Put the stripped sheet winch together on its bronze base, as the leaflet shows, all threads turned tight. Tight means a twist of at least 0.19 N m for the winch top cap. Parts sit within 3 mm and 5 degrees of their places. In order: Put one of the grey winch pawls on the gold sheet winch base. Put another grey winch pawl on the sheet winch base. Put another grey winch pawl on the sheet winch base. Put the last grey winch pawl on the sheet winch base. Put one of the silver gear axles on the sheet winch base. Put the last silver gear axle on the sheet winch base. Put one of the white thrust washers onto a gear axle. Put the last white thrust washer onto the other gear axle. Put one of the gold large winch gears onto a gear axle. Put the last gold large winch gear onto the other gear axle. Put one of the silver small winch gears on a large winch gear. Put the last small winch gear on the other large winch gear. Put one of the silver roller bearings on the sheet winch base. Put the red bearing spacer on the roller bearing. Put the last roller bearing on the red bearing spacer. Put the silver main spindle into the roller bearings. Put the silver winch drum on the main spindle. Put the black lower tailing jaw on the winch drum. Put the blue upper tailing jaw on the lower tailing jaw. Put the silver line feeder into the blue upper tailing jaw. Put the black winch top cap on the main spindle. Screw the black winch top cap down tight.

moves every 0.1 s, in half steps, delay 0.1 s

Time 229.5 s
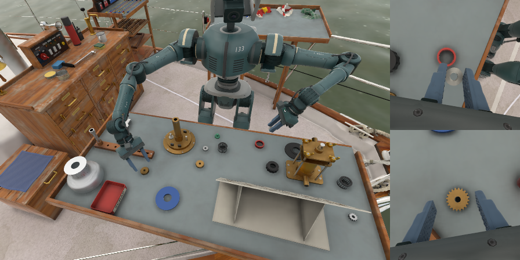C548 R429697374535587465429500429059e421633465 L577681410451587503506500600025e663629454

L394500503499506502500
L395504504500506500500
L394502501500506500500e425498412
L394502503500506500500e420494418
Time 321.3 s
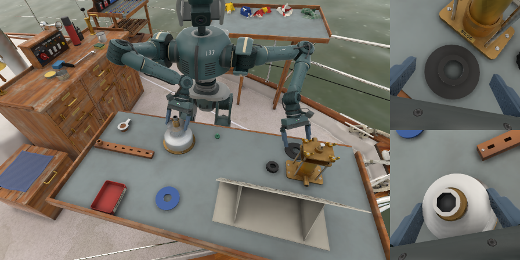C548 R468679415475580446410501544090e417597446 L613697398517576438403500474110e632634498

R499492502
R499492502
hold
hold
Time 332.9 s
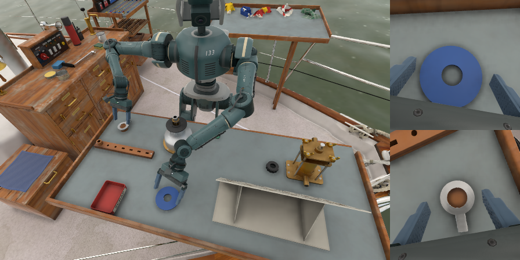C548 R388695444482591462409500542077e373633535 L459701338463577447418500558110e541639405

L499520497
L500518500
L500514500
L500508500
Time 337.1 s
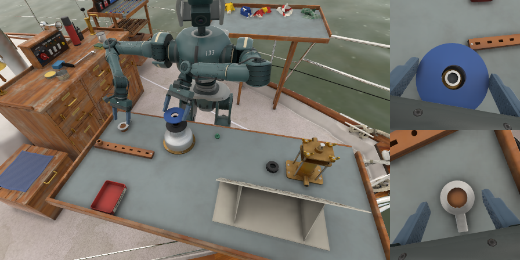C548 R388695444482591461409500542077e373633535 L467660416463577448418500558103e551603407

L500510500
L500510500
L500512500
L500512500
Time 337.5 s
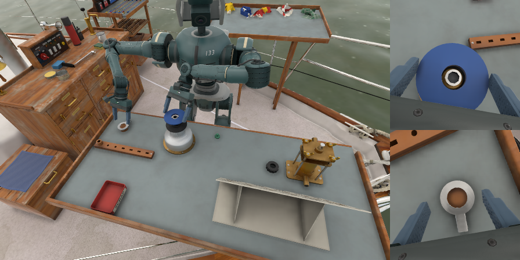C548 R388695444482591461409500542077e373633535 L467663416463577448418500558103e551605407

L500512500
L499512502
L499512502
L500510500
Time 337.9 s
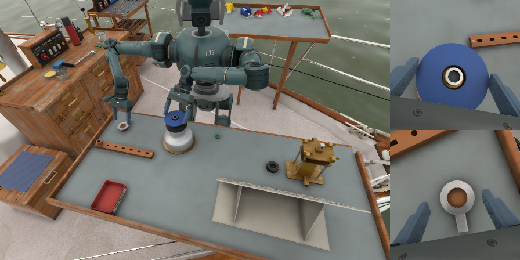C548 R388695444482591461409500542077e373633535 L467665416463577448418500558103e550606407

L501512498
L500512500
L500512500
L500510500
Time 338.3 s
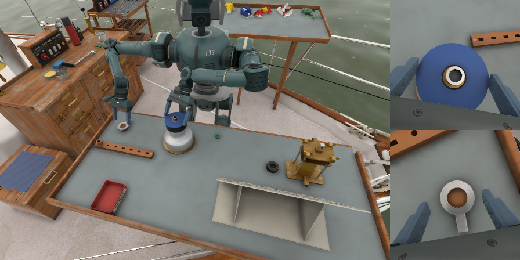C548 R388695444482591461409500542077e373633535 L467668416463577448418500558103e549608406

L500512500
L500512500
L500512500e495498502
L500510500e497500501
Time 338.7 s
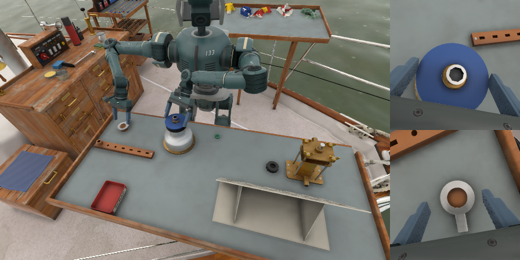C548 R388695444482591461409500542077e373633535 L467670416463577448418500558103e549609406

L500506500e497500501
Le500500500
hold
hold
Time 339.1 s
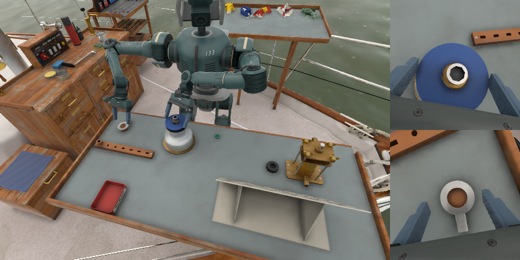C548 R388695444482591461409500542077e373633535 L467671416463577448418500558103e548609406

R493520492500504500500
R487538482500508500500
R489538486502508501500
R496526494
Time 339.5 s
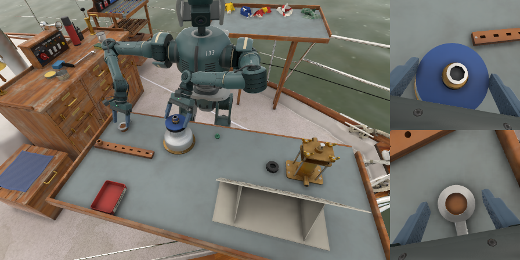C548 R386700442481591462411500545077e372632532 L467671416463577448418500558103e548609406

R500516500
R502510501
R500506500
hold
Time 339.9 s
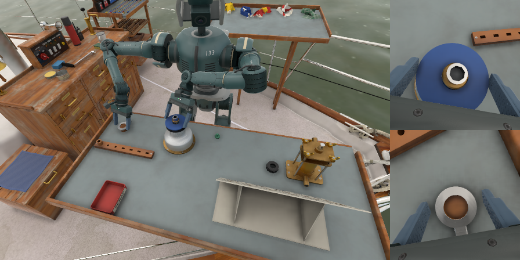C548 R386703442480591463411500546077e371631529 L467671416463577448418500558103e548609406

hold
R502500501500500500474 L500500500500500500510
hold
hold
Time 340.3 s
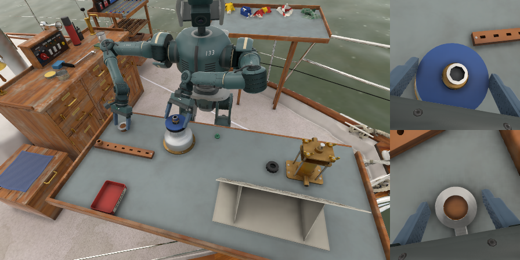C548 R386703442480591463411500546073e371631529 L467671416463577448418500558108e548609406

hold
hold
hold
R500496500 L502496501
R500478500 L505474503
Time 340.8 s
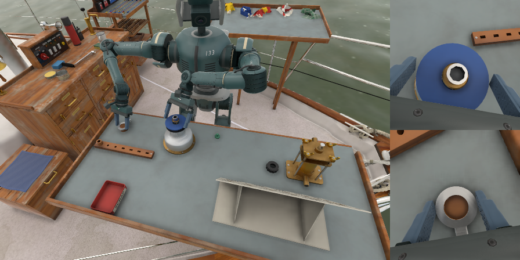C548 R386703442480591463411500546059e371631529 L467671416463577448418500558110e548609406

R501456498498498499500 L513450504504498497496
R512438493498492499500 L538440508507496495500
R525430486500484500500 L564444507511496492494
R540438477502472501500 L585462495512496493500
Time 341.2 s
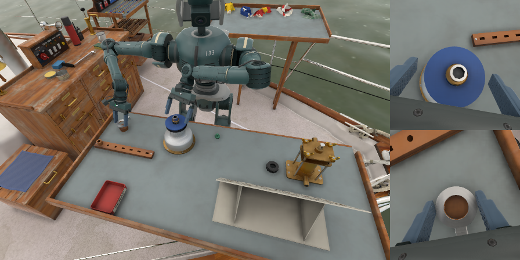C548 R387695441482591462410500544059e372632531 L471663417465579449418500557106e553604407

R550450471500464500500 L592486481512494493493
R555460469500462500500 L595510467513492491500e603512513
R555466469500462500500 L592524459514490489494e601520517
R558470473500462500500 L591532456515490492500e600530523
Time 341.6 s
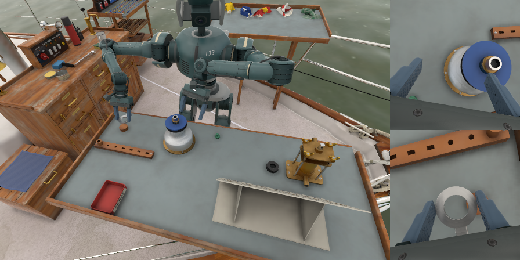C548 R397684436491591459402500522059e370629526 L489659413472585455415500553093e573604409

R559470476500462500500 L591538456515490492492
R562468479500462500500 L591538456513492491500
R563470480500462500500 L589538459513492491495
R565470481499462497500 L589538459515490492500
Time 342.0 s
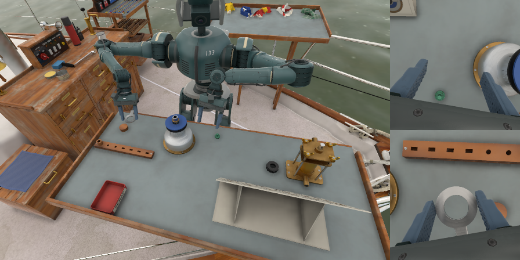C548 R409678431502591458400499494059e369626518 L508666404480591463412500548079e594611414

R564468483499462497500 L591540460515490492500
R563468485500462500500 L591540460514492494500e560526545
R565470485500460500500 L590540462512492493500e552522544
R567470486500462500500 L590538462512492493500e544518542
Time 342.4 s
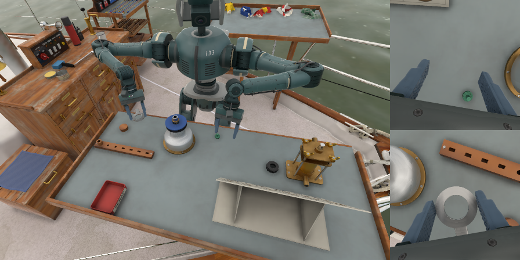C548 R423671427514591460406500467059e369622508 L527675395487595472409500542074e608618423

R565468485500462500500e511468445 L590540462514492494500
R565468485500462500500e514466444 L589538459514490494500
R565470485500462500500e517470444 L590538462514490494500
R565470485500462500500e520474441 L590540462514492494500
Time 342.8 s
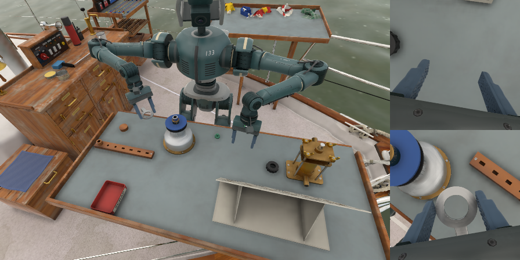C548 R437665424524591466419500441059e371615496 L546683387492598481407500536074e617622431

R565470485500462500500 L590540462516492495500
R565470485501462498500 L588538461516492495500
R565470485501460498500 L588538463514492494500
R565472485498460499500 L579534466513492495500
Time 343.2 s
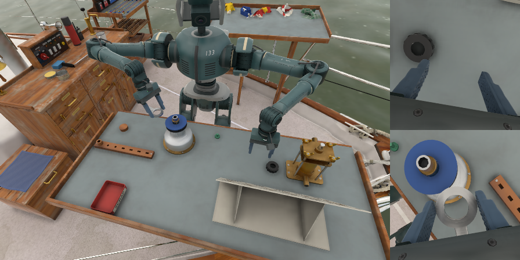C548 R451659421533591474438500421059e376610484 L565691379497600492405499531074e619625435

R564476487498462499500 L567526473511494496500
R562486488500464500500 L539516484506496496500
R555498487500468500500e535492448 L514506494
R540518491500476500500e525498463
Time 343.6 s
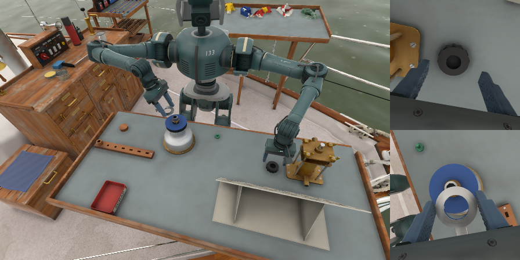C548 R464654418539591484463500407059e383608471 L578697373500600500404500526074e619626434

R524532496500486500500
R509526500
hold
hold
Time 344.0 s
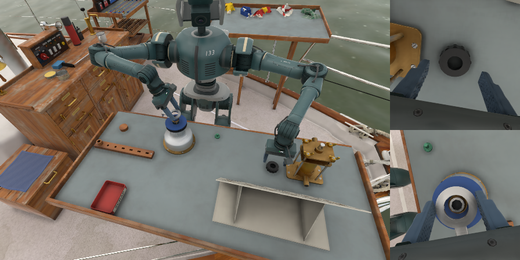C548 R470659417541591489474500403059e386609465 L579697373500600500403500526074e619626434

R500498500500500500500
R500500500
R500504500
R500510500
R500512500
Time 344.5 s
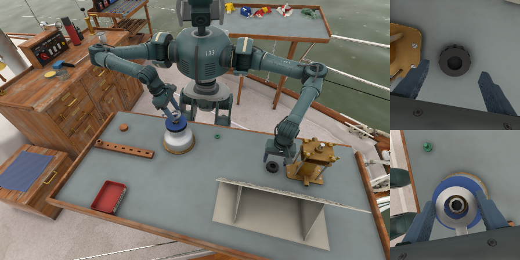C548 R470659417541591489474500403059e386609465 L579697373500600500403500526074e619626434

R500512500
R500510500
R500510500
R500510500
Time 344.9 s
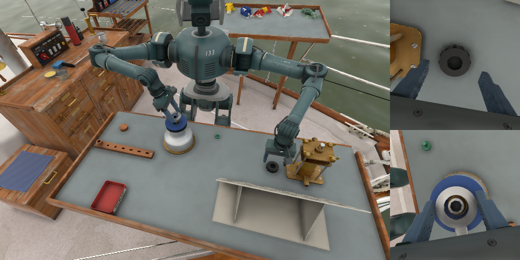C548 R470662417541591489474500403059e386610465 L579697373500600500403500526074e619626434

R500512500
R500512500
R500510500
R499510502
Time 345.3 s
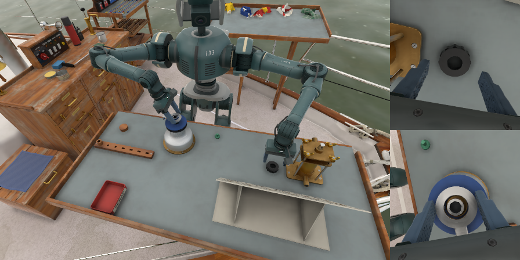C548 R470664417541591489474500403059e386611465 L579697373500600500403500526074e619626434

R499512502
R500512500
R500512500
R500510500
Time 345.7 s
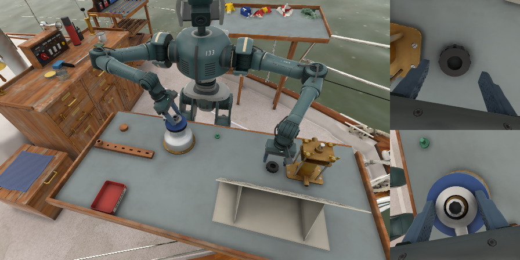C548 R470667417541591489474500403059e386612465 L579697373500600500403500526074e619626434

R500510500
R500510500
R500512500
R500510500
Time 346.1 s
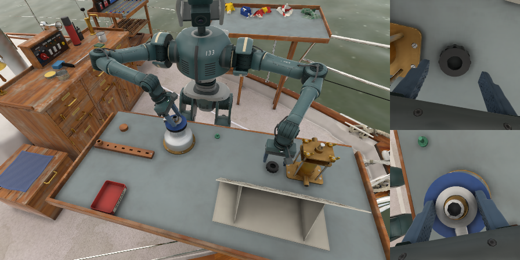C548 R470669417541591489474500403059e386613464 L579697373500600500403500526074e619626434

hold
hold
L500520500
L500540500
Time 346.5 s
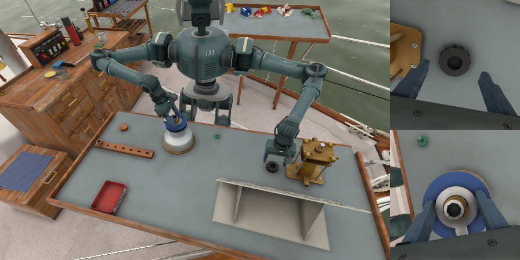C548 R470670417541591489474500403059e386614464 L579697373500600500403500526074e619626434

L502544501
L500536500
L500528500
L500520500
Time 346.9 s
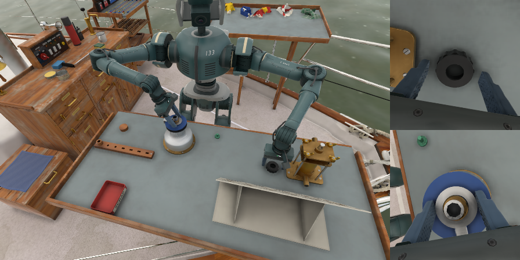C548 R470670417541591489474500403059e386614464 L579706373500600500403500526074e618628433

L500510500
hold
hold
R500504500500500500510 L500500500500500500473
hold
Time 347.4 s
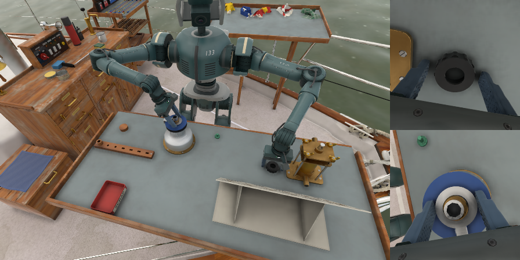C548 R470670417541591489474500403059e386614464 L579708373500600500403500526074e618629432

hold
hold
hold
hold
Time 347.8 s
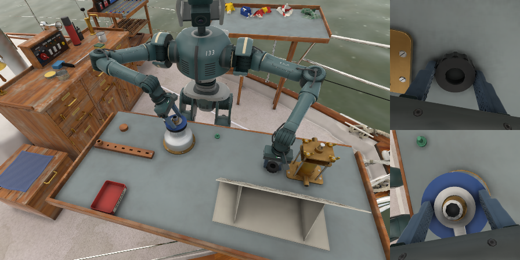C548 R470670416541590489474500403069e386614464 L579708373500600500403500526055e618629432

R500500504 L498496499
R494482504 L497478501
R482460505 L489458504500498500500
R458452508 L470442512500490500500
R432462515 L449438522500484500500
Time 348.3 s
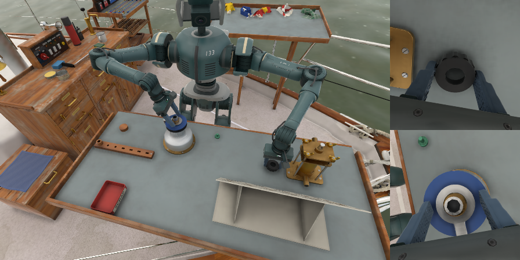C548 R469666417541591489474500403069e385613466 L578703373500600500403500526055e618628433

R411480518e456506572 L428440529500478500500e487478489
R399496519e457514577 L414448533500474500500e482476482
R395508517e462524577 L408454537500472500500
R396516516e467528575 L408458537502472501500
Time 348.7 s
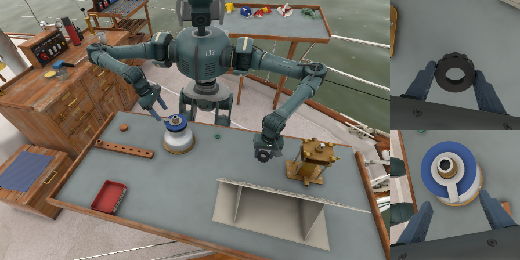C548 R452661420541591489474500403069e376614480 L564691379500600499401500511055e616624431

R396518516e473528572 L407460539502472501500
R398520516e480524568 L407460539500472500500
R398520516e485522562 L407460539500472500500
R400520517e489516557 L405460538500470500500
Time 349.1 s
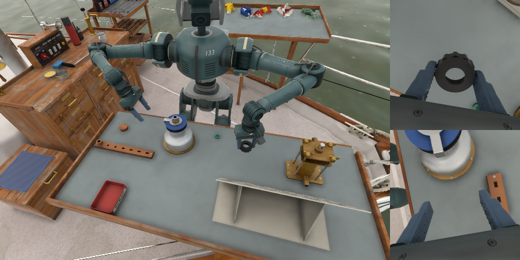C548 R430665424541591489474500403069e371620495 L545683387500600500400500491055e609620424

R408518515 L407460539500470500500
R422516513 L406460536500472500500
R454510508 L406460536499472502500
L405460538501470503500
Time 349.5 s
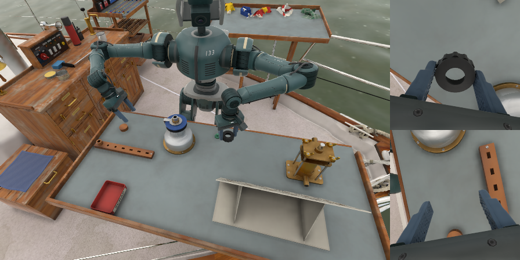C548 R411668427541591489474500403069e369623506 L525674395501600500404501471055e597614416

L407460539502470501500e419462473
L408460537500472500500
L408462537500472500500
L407462539499472502500
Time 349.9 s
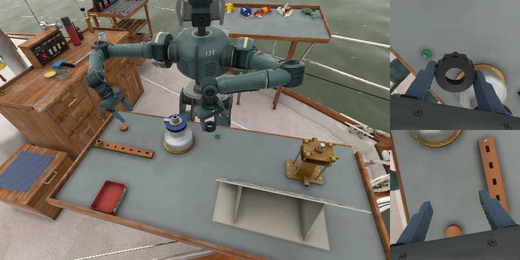C548 R409669428541591489474500403069e369623507 L505666403501600500413501451055e580607410

L405462538499472502500
L405462538500472500500
L404466540500470500500
L404472540499472502500
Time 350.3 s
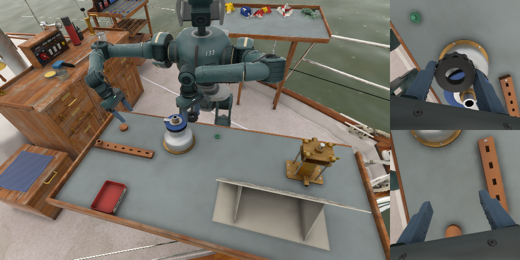C548 R409669428540591489474500403069e369623507 L486658412501600500425501434055e560600409

L410484538499474502500
L419498533499476502500
L442518523499482502500
L467530513500490500500
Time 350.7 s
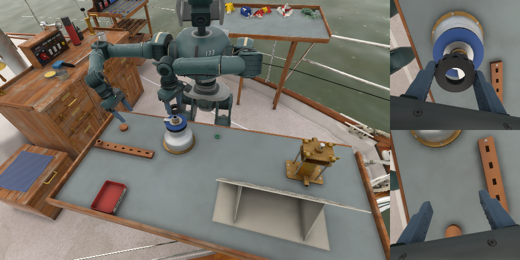C548 R409669428540591489474500403069e369623507 L467654420501600500439500421055e541596412

L487524505
hold
hold
hold
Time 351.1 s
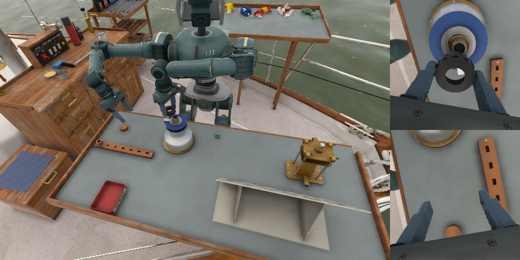C548 R409669428541591489474500403069e369623507 L462658422500600500442500418055e536598412

L500500500
hold
L504502497
L507504495
L510506494
L510504494
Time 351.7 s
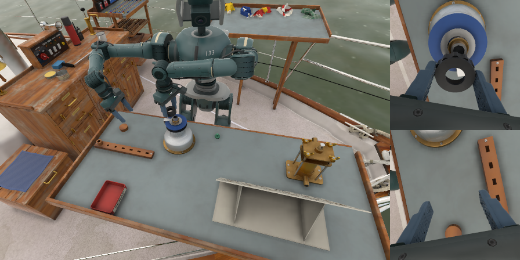C548 R409669428541591489474500403069e369623507 L463659421501600500442500418055e537598412

L510504494
L510504494
L510504494
L508504493
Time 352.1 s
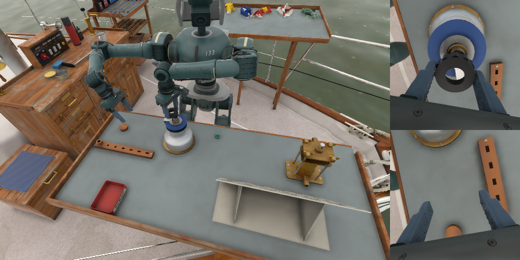C548 R409669428541591489474500403069e369623507 L465660420501600500442500418055e539599411

L508504493
L508504493
L510504494
L509504495
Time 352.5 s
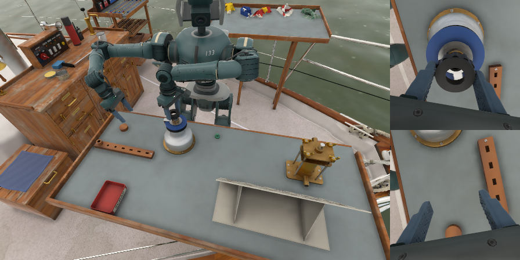C548 R409669428541591489474500403069e369623507 L467661418501600500442500418055e541599411

L506506496
L501510498
L500512500
L500512500
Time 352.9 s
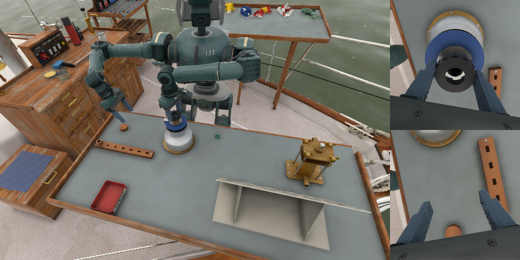C548 R409669428541591489474500403069e369623507 L468662417500600500442500418055e542600410

L500512500
L500512500
L500512500
L500512500
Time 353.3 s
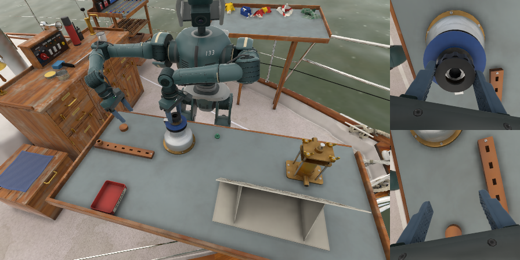C548 R409669428541591489474500403069e369623507 L468665417501600500442500418055e542601410

L500510500
L500510500
L500506500
hold
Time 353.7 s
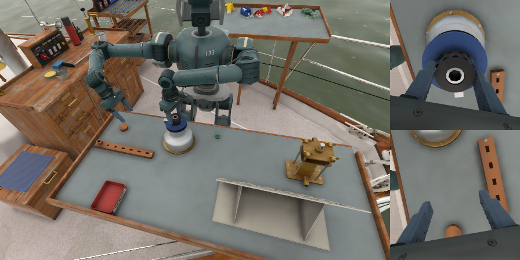C548 R409669428541591489474500403069e369623507 L468667417500600500442500418055e542602409

hold
L500506500500542500500
L500506500500584500500
L500506500502604501500
L500506500502606501500
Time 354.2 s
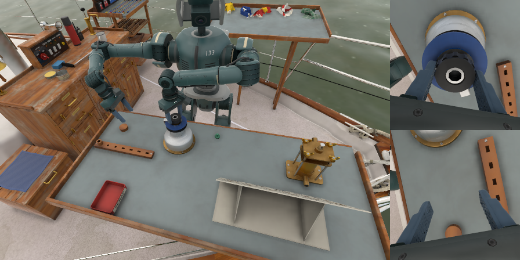C548 R409669428541591489474500403069e369623507 L468667417500600500422500438055e542604409

L498506499500608500500
L498506499500608500500
L498506499502608501500
L498506499503606499500
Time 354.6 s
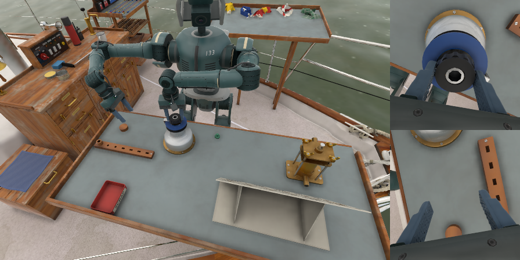C548 R409669428540591489474500403069e369623507 L468667418500600499400500509055e542608407

L498506499501606498500
L496506498500606500500e499512497
L496506498500608500500
L496506498500608500500
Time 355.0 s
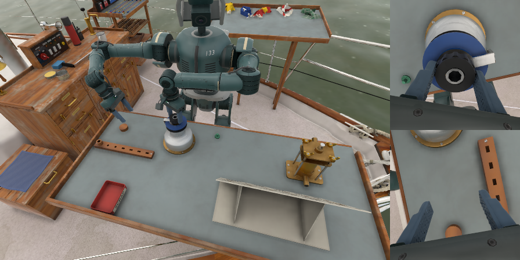C548 R409669428540591489474500403069e369623507 L468667417500600500434500575055e542611406

L496506500501608498500
L496506500501608498500
L496506500500608500500
L495506502502608501500
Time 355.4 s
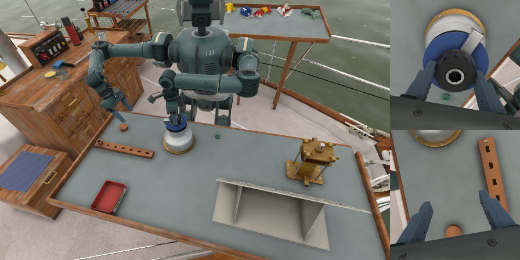C548 R409669428540591489474500403069e369623507 L468667417500600500504500600055e542614406

L495506502502608501500
L495506502502606501500
L496506503503608499500
L496506503503608499500
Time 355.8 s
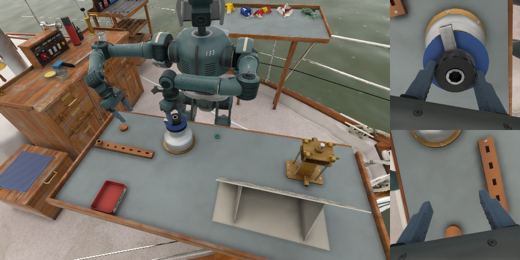C548 R409669428540591489474500403069e369623507 L468667417500600499572501569055e542616405

L496506503503608499500
L496506503503608499500
L496506503501608498500
L498506504501608498500
